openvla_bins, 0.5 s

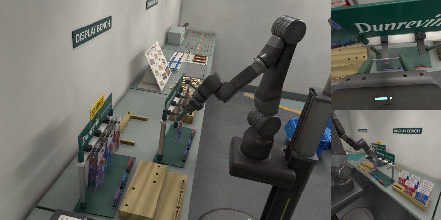R 74 19 1332, -61 62 49, 26 -43 87, 75. Base. Camera 880, 10 -88 -47

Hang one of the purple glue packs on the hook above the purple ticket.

123 127 129 130 129 128 171 128 128 128
